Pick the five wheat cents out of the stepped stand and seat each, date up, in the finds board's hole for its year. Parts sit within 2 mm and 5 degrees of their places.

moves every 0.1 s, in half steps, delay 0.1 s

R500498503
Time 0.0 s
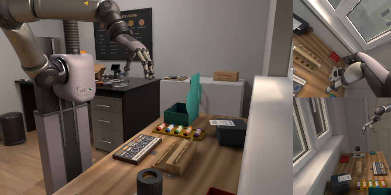C513 R490520392500600500578500438081t513490603i518589604m503590605r489590602e396474407

R500494503
R500480503e500482500
R501462502e500464500
R502444503e501448502
R502434503e501442502
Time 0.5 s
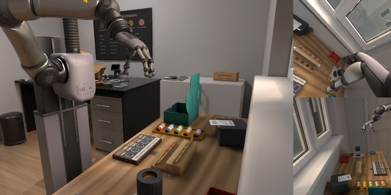C513 R490517392500600500578500438081t513490603i518589604m503590605r489590602e396470407

R501434504e501442502
R500436503e500442500
R500440503e500442500
R501446502e500442500
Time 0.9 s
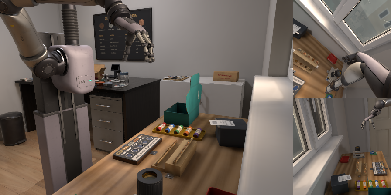C513 R490506393500600500578500438081t513490603i518589604m503590605r489590602e396461407

R501460502e500450497
hold
hold
hold
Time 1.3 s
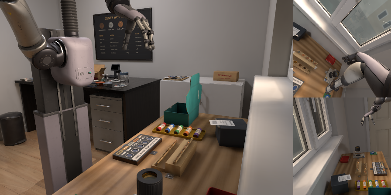C513 R490500393500600500578500438081t513490603i518589604m503590605r489590602e396455407

hold
hold
B499494507
B498480523
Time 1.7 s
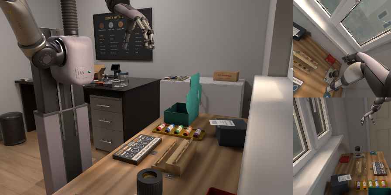C513 R490500393500600500578500438081t513490603i518589604m503590605r489590602e396454407

B497465541
B497452554
B497445562
B497444564
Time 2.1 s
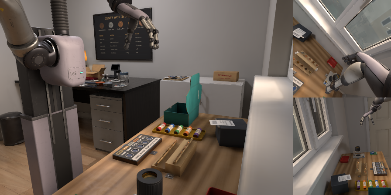C513 R492500393500600500586500449081t513490603i518589604m503590605r489590602e397454397

B497450559
B497460547
B498473531
B499489514
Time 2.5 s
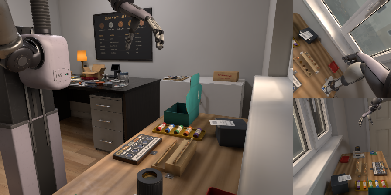C513 R495500393500600500593500464081t513490603i518589604m503590605r489590602e401454379

hold
hold
hold
hold
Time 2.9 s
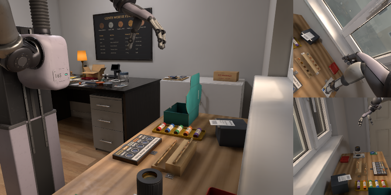C513 R496500394500600500593500464081t513490603i518589604m503590605r489590602e401454379

hold
hold
hold
hold
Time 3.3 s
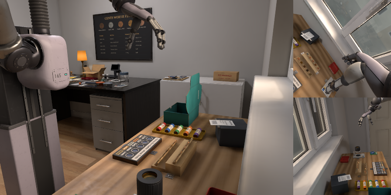C513 R495500393500600500593500464081t513490603i518589604m503590605r489590602e401454379

Ri499500500m500494500r500499500
Ri497500500m500472495r500483501
Ri496500500m501453477r501456489
Ri496500500m502458464r502448464
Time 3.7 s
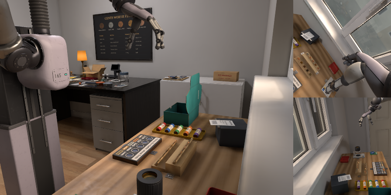C513 R495500393500600500593500464072t513490603i515589604m503560599r490568602e401454379

Rm502477467r502465456
Rr501488467
hold
Rm500499495r500500495
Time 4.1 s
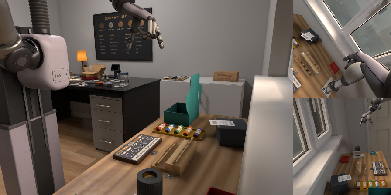C513 R495500394500600500593500464061t513490603i513589604m505537566r491534559e401454379

hold
R499504504501498502500
R496514508501490504500
R494530515501480508500e503504497
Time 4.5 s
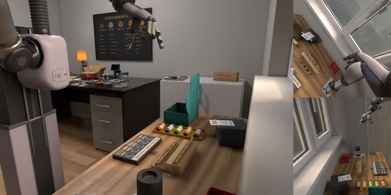C513 R495501394499600500594501466061t513489603i513589604m505536562r491534556e401455379

R491548522502470512500e504504499
R486566528505460515500e508504499
R482580535508448516500e509508495
R479592539509440514500e510510492
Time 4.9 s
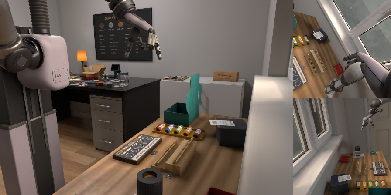C513 R493510398491600502599509485061t513489603i513589604m505536562r491534556e402455378

R475600540512436511500e512514492
R472604541514436504500e512514492
R470604537514438497500e513516489
R470604531512442492500e513518489
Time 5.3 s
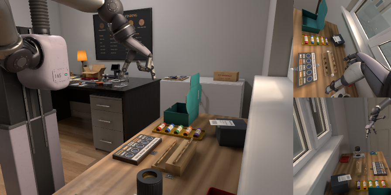C513 R489527404486599504597513521061t513489603i513589604m505536562r491534556e404458377

R472602522510448486500e513518489
R472598511506456481500e513518489
R474594498501466477500e511518490
R475590487494474477500e511518490
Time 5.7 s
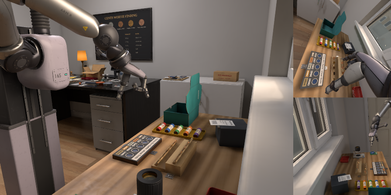C513 R485543406494600506589503546061t513489603i513589604m505536562r491534556e406460375

R473586477489482479500e509516490
R471578472484488482500e508514491
R470570468478492486500e508512493
R470562468478494491500e506510494
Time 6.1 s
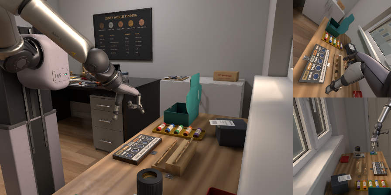C513 R481556402504600499585497553061t513489603i513589604m505536562r491534556e408463374

R475550468480496492500e505508496
R479538475484498495500
R484524482
hold
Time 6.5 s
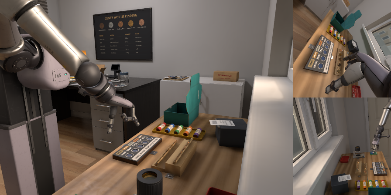C513 R477563397508599491584499555061t513489603i513589604m505536562r491534556e408464373

R495504497496498499500
hold
R501500502498500501500
hold
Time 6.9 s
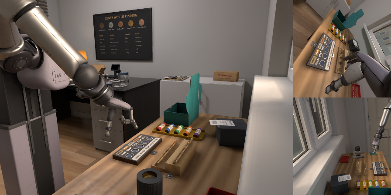C513 R477564396508599488583500555061t513489603i513589604m505536562r491534556e408464373

hold
R503500503497496497500t500507501i500491499
R507504502494492494500t500510498i500484491
R513510502490488489500t500512494i500485488
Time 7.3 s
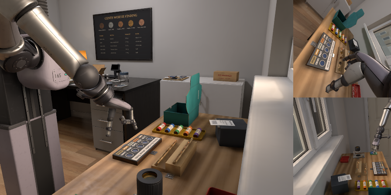C513 R477564396509599487583500556049t513496604i513578603m505536562r491534556e409465373

R522518501486486484500t500512488i500489489
R530526502483482480500t500512489i501490495
R537532502483482480500t500512492i501490498e525542485
R540536501483480480500t501511497i502489500
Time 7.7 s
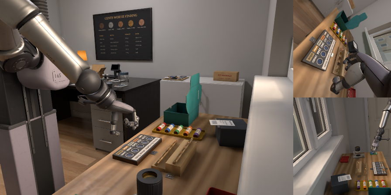C513 R482568396519596481577497564026t513511592i513563592m505536562r491534556e411470371

R542536501483480480500t501510499i501495500
R544538500480480479500t501508500i500497500
R542538499480482479500t500503499i500495498m500500499r500500499
R543538496480482479500t500496500i500498500m500501500
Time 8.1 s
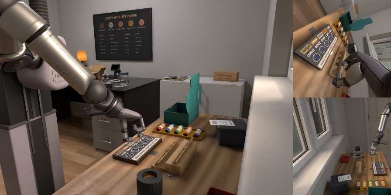C513 R489574395532591474569496572012t514522591i514556591m505536562r491534556e416478369

R540538495483480480500t500500499
R540540495483480480500t500502500i500499500m500500501
R540540493483480480500t501510497i502490496m500500499r500500499
R540540493482480479500t501502500i500499500m500500501r500500501
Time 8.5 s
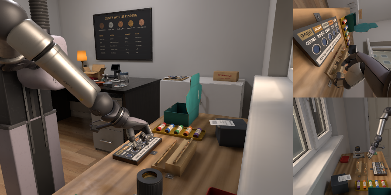C513 R496580394545584470561497579009t514523590i515553591m505537562r491534555e419488367

R537538492482480479500i499503501m500500501r500500501
R532536489483482480500t500498501m500500501
R526530489484484482500
R521524493487486485500
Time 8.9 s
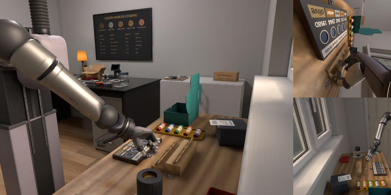C513 R502586392556577468553498585010t515524590i514555591m505537563r491534556e419497365

R515518495490490489500
R511514496493494492500
R508510497
R506508498
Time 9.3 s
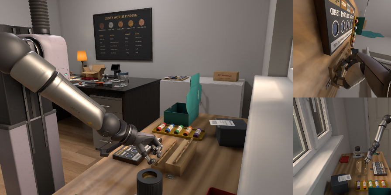C513 R505589391562571467548500588010t515524590i514556592m505537563r491534556e419504365

R506504498
hold
hold
hold
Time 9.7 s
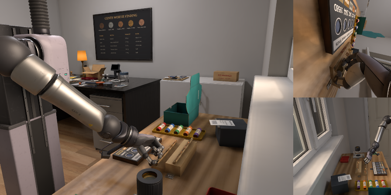C513 R505589391562571467548500588010t515524590i514556591m505537563r491534556e419505364

R501500504
hold
Rt500499501
R503500503
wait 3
Rt500505500i501495500
hold
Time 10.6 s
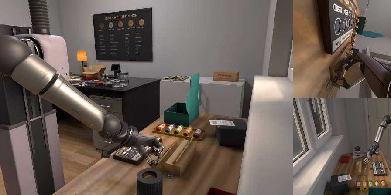C513 R505589391562571466548500588010t515523590i514555591m505537563r491534556e419505365

hold
Rt500498500i500499500
Rt500501499i500497499m500500498r500500499
Rt500502498i500496498m500500497r500500497
Rt500503499
R502498499m500500497
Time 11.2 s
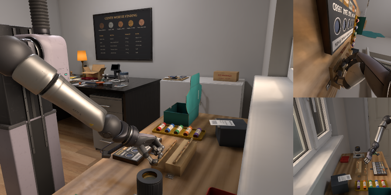C513 R506589391562571467548500588007t514525590i515552591m505537560r491534553e419505365

R502494499r500500498
R504490499m500500497r500500498
R503484501501500504500
R499482503506502511500m500500497r500500498
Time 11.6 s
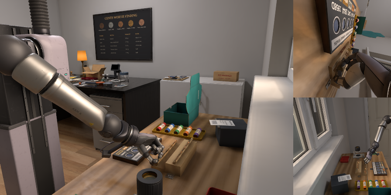C513 R506589391562571466548500588006t514525590i515552591m505537557r491534551e419505365

R491478510513506519500
R477474514520510527500
R459474522524514534500t501504499i501496499m500501499r500501499
R443478532527514537500
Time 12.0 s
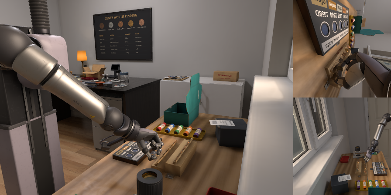C513 R504586392553579470551498586007t514525590i515552591m505537555r491534550e420500365

R431484538528514539500
R425494542529514541500
R427502539529514541500r500501499
R432512536529516541500
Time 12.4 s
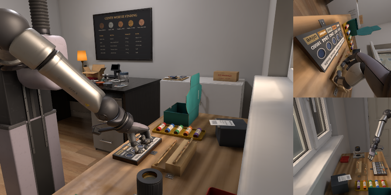C513 R492584398533592480558497581007t515525591i515552592m505538554r491535549e419491366

R442518530528514539500
R457524523525514538500
R472524516524512534500
R487520511520510527500
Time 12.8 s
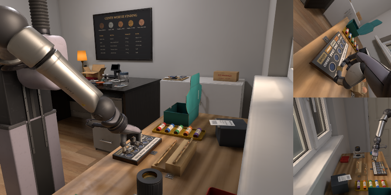C513 R483587403511599493565498576007t515525591i515552592m505538554r491536548e418489366

R496512506513506519500
hold
hold
hold
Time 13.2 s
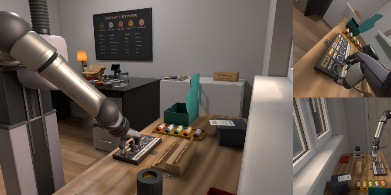C513 R481590404500600500567500574007t515525591i515552592m505538554r491536548e420492366

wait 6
R499498503
hold
hold
R499502504492498490500
R497506505485496482500
R497508505485496482500
R497506505
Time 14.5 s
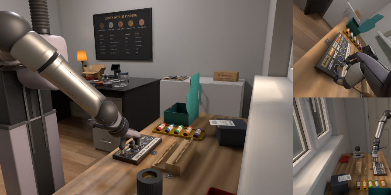C513 R482590404504600497567500574007t515525591i515552592m505538554r491536548e420492367

R496504506
R496502506497500499500
R496500506
R497498505
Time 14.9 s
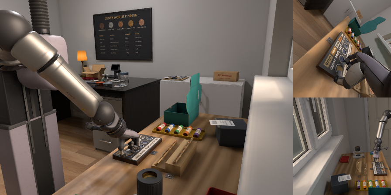C513 R481591404509599493566499575007t515525591i515552592m505538554r491536548e420492367

hold
hold
hold
hold
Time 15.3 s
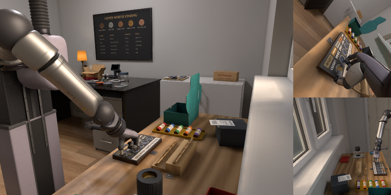C513 R481591405509599493566500575007t514525591i515552592m505538554r491536548e420491367

Rt500502499i500498499
Rt501500500i500499500
Rt500498500i500502500
Rt500497500i500503500
Ri500504500m500500501r500500501
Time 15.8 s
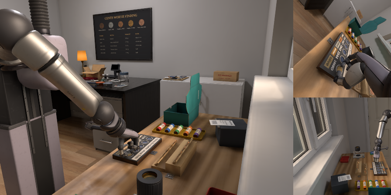C513 R481591405509599493566500575008t515524591i515552592m505538554r491536548e420491367

Rt500499500m500499504r500499504
R501496502t500501500i499501500m500499506r500499505
R501492502t500501500m500500505r500499504
R501488502497498497500m500500504r500499503
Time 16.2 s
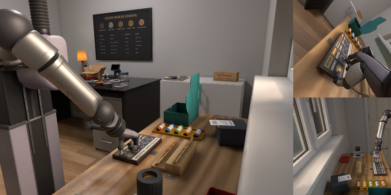C513 R481591405509599493566500575010t514523591i515555592m505536559r491534552e420491367

R499484503495496491500r500499502
R505476503489494485500r500500502
R516468503484490476500
R533464504480488471500
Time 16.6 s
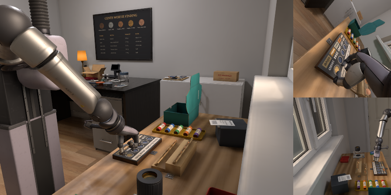C513 R482588405516598488564499577010t514523591i514556592m505536562r491534555e420488368

R551466500477488468500
R565474499476486466500
R577484495475486464500
R578498495476486466500
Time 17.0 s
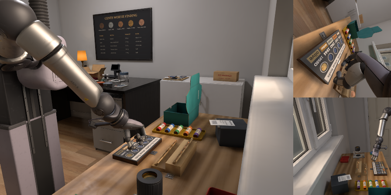C513 R490583404532592479558498581010t514523591i514556592m505536562r491534555e422485370

R577510491476486466500
R570518489476486466500e525552506
R559524489477488468500e517558501
R545524489480490471500e513554500
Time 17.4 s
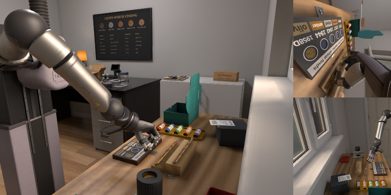C513 R503585402551581471551499586010t514523591i514556592m505536562r491534555e427490372

R531522492484492476500e508546499
R521518493490494482500e504534499
R515514495e504526501
R509510497e502520499
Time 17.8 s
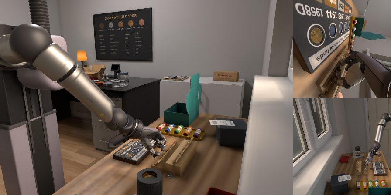C513 R509588400562572467548500588010t514523591i514556592m505536562r491534555e428498372

R508506497
hold
R503502501498500501500
hold
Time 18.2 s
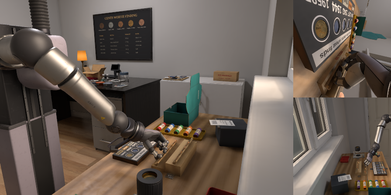C513 R510589399563571467547499588010t514523591i514555592m505536562r491534555e429501372

hold
hold
hold
Rt500505500i501495500
hold
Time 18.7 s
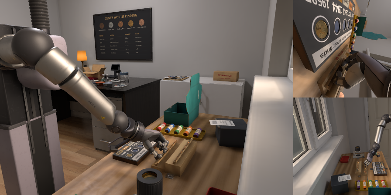C513 R510589400562571466547500588009t514524591i515554592m505536562r491534555e429500372

Ri500495500
Rt500498499i500499499
R500500500t500501498i500497498m500500499r500500499
Rt501503498i501496498m500500497r500500497
hold
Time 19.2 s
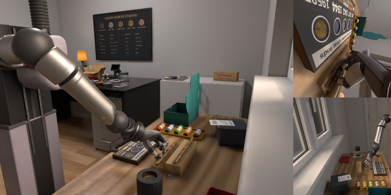C513 R510589400562571466547500588007t514525590i515552591m505536562r491534555e429500372

R500496500m500500497
R501492502m500500497r500500498
R503488501i500496498r500500498
R501484504503500503500m500500497r500500498
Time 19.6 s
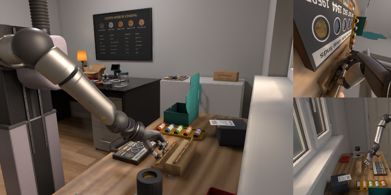C513 R510589399562571466547500588006t515525590i515552592m505537558r491534552e429500372

R499480509507502508500
R495476523512506517500t500504498m500501498r500501498
R489472542520510527500
R482474565524514534500
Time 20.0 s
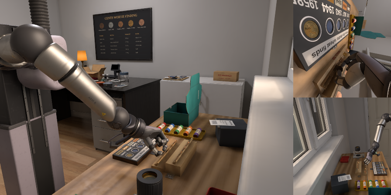C513 R510587400559574468548499588007t515525590i515552591m505537555r491534550e429498372

R475478589528514539500
R472486604529516541500
R469494614529514541500
R469502614527514542500
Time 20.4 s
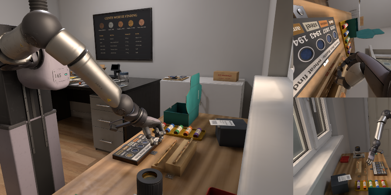C513 R506584413541588476555497583007t515525590i515552591m505538554r491535549e434489380

R470510607526514540500
R476518590528514539500
R482524572527514537500
R489524548523512532500
